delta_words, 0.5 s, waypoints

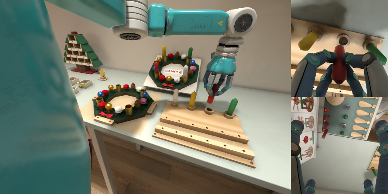R 512 -93 -59, 0 100 0, -55 0 83, 126, tips 0 -73 123, 72 0 123, 0 72 123, -72 0 123. L 248 214 399, 0 100 0, 81 0 58, 14, tips 0 14 123, 14 0 123, 0 -14 123, -13 0 123. Base. Head 57 31. Camera 314, 0 51 86, 100 0 0

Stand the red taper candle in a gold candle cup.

R left 1 near 1t500500500i500500500m500500500 L left 130 up 30 near 20 tipaway 0 close 14t500489494i482500490m500518490r518500489 B500500500
